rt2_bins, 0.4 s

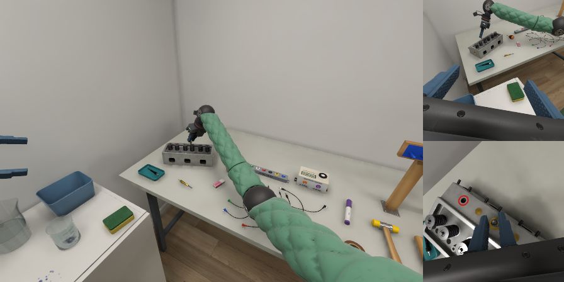R 1089 -97 95, 34 37 -87, 47 -86 -19, 17. L 687 417 329, 45 -81 -39, -88 -33 -33, 110. Camera 152 -13 635, 84 -18 -51, -21 -98 1

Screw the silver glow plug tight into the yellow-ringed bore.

0 128 128 124 143 121 185 216 128 128 128 128 128 128 0
